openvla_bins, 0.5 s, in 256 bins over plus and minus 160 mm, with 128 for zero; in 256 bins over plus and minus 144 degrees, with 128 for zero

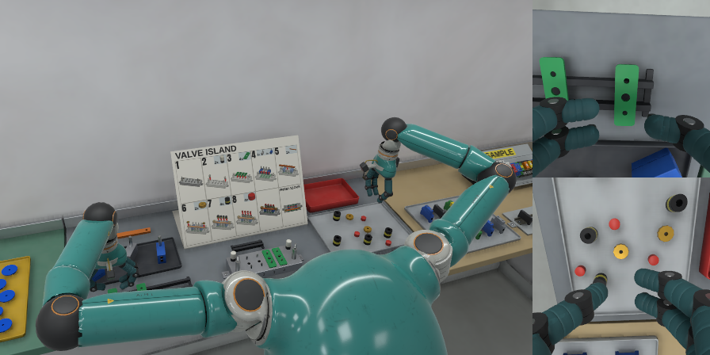R 350 55 1414, -7 82 57, -36 -55 75, 22, tips 0 -20 145, 12 19 146, -12 19 147. L -398 285 1162, -7 82 57, -94 14 -32, 33, tips 0 26 130, 12 -24 131, -12 -24 131. Base. Camera 982, 7 -82 -57

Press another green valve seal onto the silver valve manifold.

128 128 128 128 128 128 45 128 128 128 128 128 128 128 128 128 125 133 131 128 128 128 67 128 128 128 128 128 128 128 128 128 128 128 128
